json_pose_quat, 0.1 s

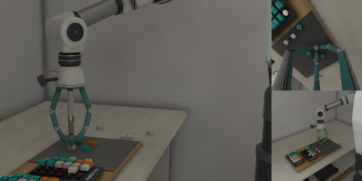R 532 -172 40, 0 0 -100, 34 -94 0, 26, tips 0 -19 200, 17 10 200, -17 10 200. Base. Camera 138 891 399, 20 -96 -20, -98 -20 1
{"arm": {"position": [0.532, -0.172, 0.040], "rotation": [0.000, 0.985, 0.174, -0.001], "gripper": 0.026, "thumb": [0.000, -0.019, 0.200], "index": [0.017, 0.010, 0.200], "middle": [-0.017, 0.010, 0.200]}, "base": [0.000, 0.000, 0.000]}

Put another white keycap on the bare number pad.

{"arm": {"position": [0.531, -0.171, 0.029], "index": [0.016, 0.009, 0.200], "middle": [-0.016, 0.010, 0.200]}}
